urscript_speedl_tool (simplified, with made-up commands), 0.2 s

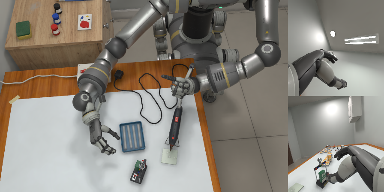R -132 987 407, 76 54 -36, -19 -35 -92, 54, tips 13 6 104, 20 72 106, 6 72 105, -8 34 56, -18 33 50. L 65 831 575, -82 -57 -6, -39 47 79, 62, tips 13 -2 104, 20 -77 105, 6 -77 105, -8 -34 56, -18 -32 50. Camera 1116, -2 85 53, 100 3 0

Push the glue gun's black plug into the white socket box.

right: speedl(in_tool([0.150, -0.184, -0.091, 0.52, -0.32, -0.59]), a=5)
right: rq_move(85)
right: set_thumb([0.000, 0.000, 0.000])
right: set_index([0.000, 0.000, 0.000])
right: set_middle([0.000, 0.000, 0.000])
right: set_ring([0.000, 0.000, 0.000])
right: set_little([0.000, 0.000, 0.000])
left: speedl(in_tool([0.000, 0.000, 0.000, 0.00, 0.00, 0.00]), a=5)
left: rq_move(59)
left: set_thumb([0.000, 0.000, 0.000])
left: set_index([0.000, 0.000, 0.000])
left: set_middle([0.000, 0.000, 0.000])
left: set_ring([0.000, 0.000, 0.000])
left: set_little([0.000, 0.000, 0.000])
